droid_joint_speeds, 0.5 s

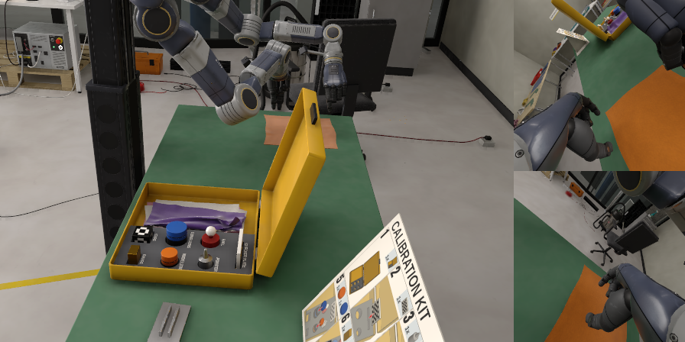R joints -16 44 -58 74 47 -62 -24, 359 230 118, 7 3 -100, -4 100 2, 37, tips 15 11 124, 15 83 126, 7 44 74, -10 40 66, -21 39 59. L joints 46 56 -66 59 87 -80 -87, 550 238 118, 11 -1 -99, -4 100 -2, 37, tips 14 -11 124, 15 -83 125, 6 -44 75, -9 -40 66, -21 -39 60. Torso joints 664. Base. Camera 424 -1389 771, -6 86 -50, 99 10 6

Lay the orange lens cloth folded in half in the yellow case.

[-0.04, -0.01, 0.00, -0.11, 0.01, 0.08, -0.05, 0.61, 0.000, 0.000, 0.000, 0.000, 0.000, 0.000, 0.000, 0.000, 0.000, 0.000, 0.000, 0.000, 0.000, 0.000, 0.000, -0.02, -0.02, 0.01, -0.11, 0.00, 0.02, -0.10, 0.61, 0.000, 0.000, 0.000, 0.000, 0.000, 0.000, 0.000, 0.000, 0.000, 0.000, 0.000, 0.000, 0.000, 0.000, 0.000, 0.000, 0.000, 0.000, 0.000]
